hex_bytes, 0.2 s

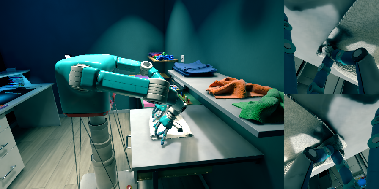R 76 517 755, -55 84 -2, -81 -54 -22, 0, tips 0 -5 123, 80 0 120, 0 8 124, -76 0 122. L 70 518 975, -55 84 -2, 83 54 -15, 0, tips 0 9 120, 80 0 120, 0 -3 125, -78 0 121. Base. Camera 1298, -1 33 94, 100 3 0

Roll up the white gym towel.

8087EB7EC86C8137DDFFF8007EC80E7EF80081480080380F8008008008068127ED787811806FFF8008108108008008008007F58157F28007F2800800800
